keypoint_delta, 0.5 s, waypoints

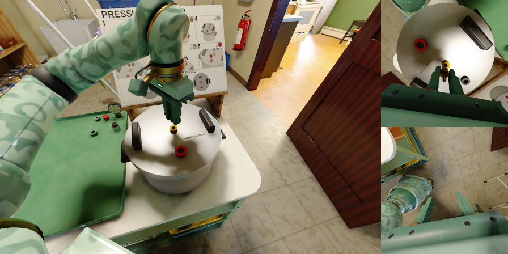R 437 278 34, 0 100 0, 100 0 9, 54. L -48 262 292, 0 100 -1, -71 0 70, 20. Base. Head 21 46. Camera 475, 0 72 70, 100 0 0

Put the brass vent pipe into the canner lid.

R500500500 L495515500515501485486501513 B500500500
